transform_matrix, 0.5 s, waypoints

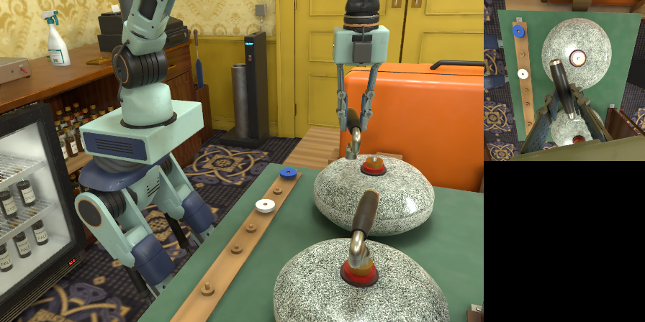R 567 -20 1020, -1 0 -100, 96 28 -1, 26. Base. Camera 697 -828 1325, -39 81 -44, 91 41 -6
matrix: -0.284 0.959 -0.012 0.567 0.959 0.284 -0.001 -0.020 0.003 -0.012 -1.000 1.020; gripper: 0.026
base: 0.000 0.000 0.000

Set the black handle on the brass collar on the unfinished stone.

matrix: -0.331 0.943 -0.011 0.609 0.944 0.331 0.001 0.046 0.004 -0.010 -1.000 1.009; gripper: 0.011
